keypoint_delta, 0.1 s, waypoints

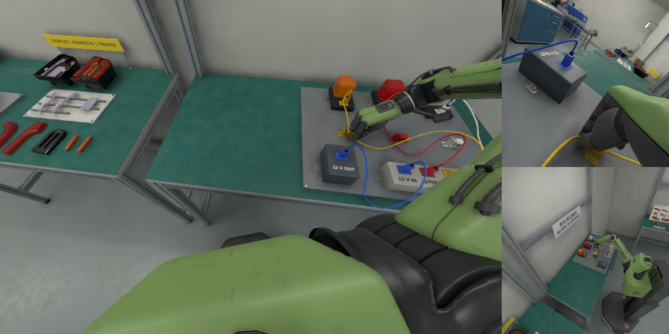R 363 457 374, -15 99 -5, -99 -15 -5, 0, tips 15 41 126, 16 53 126, 7 44 64, -10 42 57. Base. Camera 474, 0 87 49, 100 0 0

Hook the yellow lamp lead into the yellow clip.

R504496502504501496496499496t501512496i502490496m500500500r500500500 B501500500
